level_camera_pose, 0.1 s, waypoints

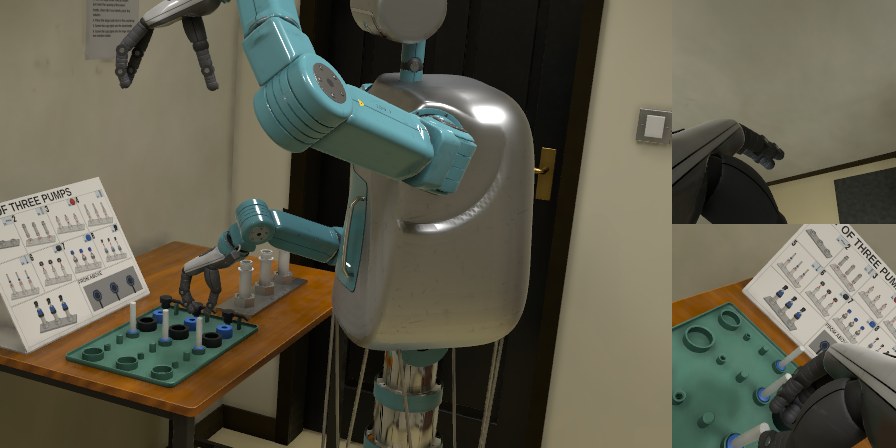R -227 660 1745, -1 100 0, -92 -1 39, 18, tips 15 30 124, 21 63 125, 4 64 125. L -221 156 1294, 0 100 0, 99 0 11, 96, tips 15 12 123, 21 -106 124, 4 -106 125. Base. Camera 761, 2 26 97, 100 -7 0
R443665686499600500408499539018t500500500i500500500m500500500 L445539573500600500599500511096t500500500i500500500m500500500 B500500500

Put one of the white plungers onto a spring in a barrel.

R443669686500600500408500539019 L445539574500600500599500511096
